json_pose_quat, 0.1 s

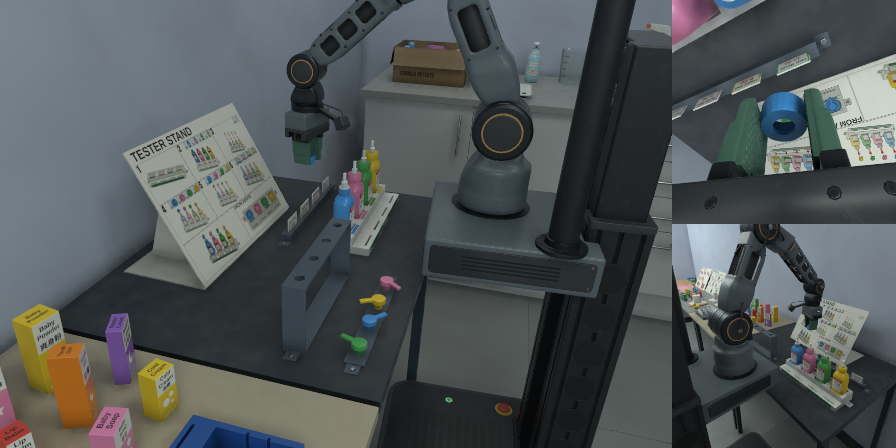R 459 -17 204, -1 0 -100, 32 95 0, 32. Base. Camera 146 1121 609, 19 -88 -44, -97 -22 2
{"arm": {"position": [0.459, -0.017, 0.204], "rotation": [0.002, -0.164, -0.986, 0.001], "gripper": 0.032}, "base": [0.000, 0.000, 0.000]}

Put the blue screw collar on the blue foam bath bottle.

{"arm": {"gripper": 0.023}, "base": [-0.048, 0.000, -0.006]}
